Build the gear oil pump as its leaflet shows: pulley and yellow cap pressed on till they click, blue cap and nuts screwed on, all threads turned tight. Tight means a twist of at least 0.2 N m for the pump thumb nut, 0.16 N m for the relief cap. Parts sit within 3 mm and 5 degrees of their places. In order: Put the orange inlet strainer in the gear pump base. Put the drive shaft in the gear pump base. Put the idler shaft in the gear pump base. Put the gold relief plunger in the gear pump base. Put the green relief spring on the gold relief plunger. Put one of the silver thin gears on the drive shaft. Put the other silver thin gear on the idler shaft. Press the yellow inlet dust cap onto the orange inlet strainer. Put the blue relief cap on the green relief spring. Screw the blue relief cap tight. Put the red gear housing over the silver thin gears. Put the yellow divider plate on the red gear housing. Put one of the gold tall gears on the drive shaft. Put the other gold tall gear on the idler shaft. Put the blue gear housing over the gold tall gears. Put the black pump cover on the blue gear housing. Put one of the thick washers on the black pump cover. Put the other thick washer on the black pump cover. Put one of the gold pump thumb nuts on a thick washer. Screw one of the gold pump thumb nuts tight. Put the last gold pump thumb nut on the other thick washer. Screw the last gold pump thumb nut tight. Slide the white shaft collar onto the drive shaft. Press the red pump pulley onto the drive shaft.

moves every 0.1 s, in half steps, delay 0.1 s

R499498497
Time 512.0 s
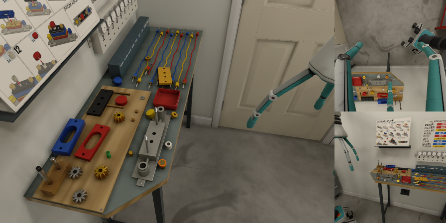C546 R563596325500600500431500427175t500404700i583548700m417548700e638514277

Rt500506500i495497500m505497500
R499496497t500512500i490494500m510494500
Rt500512500i490494500m510494500
Rt500511500i491495500m509495500
Rt500511500i490495500m510495500
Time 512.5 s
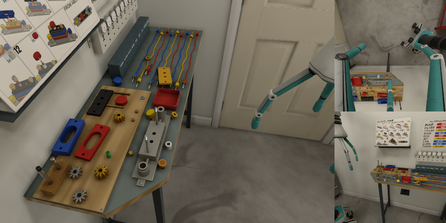C546 R564595325500600500431500427154t500416700i573542700m427542700e638514277

Rt500511500i490495500m510495500
Rt500511500i491495500m509495500
Rt500511500i491494500m509494500
Rt500511500i491494500m509494500
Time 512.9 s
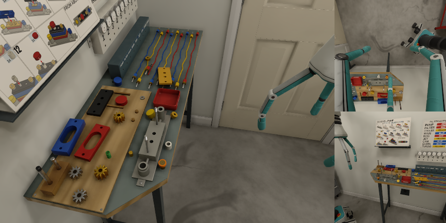C546 R564595325500600500431500427127t500431700i561536700m439536700e638514277

Rt500511500i490494500m510494500
Rt500511500i490495500m510494500
Rt500511500i490494500m510494500
Rt500511500i490494500m510494500
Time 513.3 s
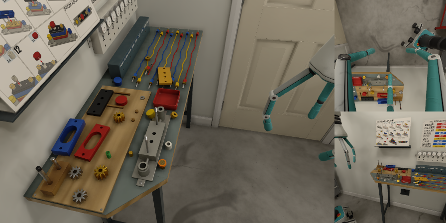C546 R564595325500600500431500427098t500445700i549528700m451528700e638514277

Rt500512500i490494500m510494500
Rt500512500i490494500m510494500
Rt500512500i490494500m511494500
Rt500511500i489494500m511494500
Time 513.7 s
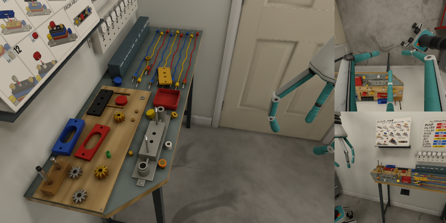C546 R564595325500600500431500427069t500461700i536521700m464521700e638514277

Rt500506500i495497500m505498500
Rt500504500i495497500m505497500
Rt500505499i495497499m505497499
Rt500511497i487492496m514492496
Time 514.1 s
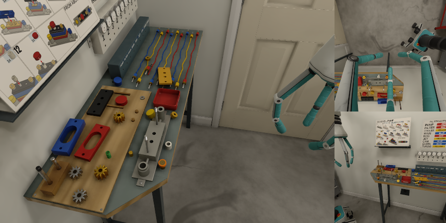C546 R564595325500600500431500427050t500469700i528516700m472516700e638514277

Rt500499500i499500500m501500500
Rt500496501m497502501
hold
hold
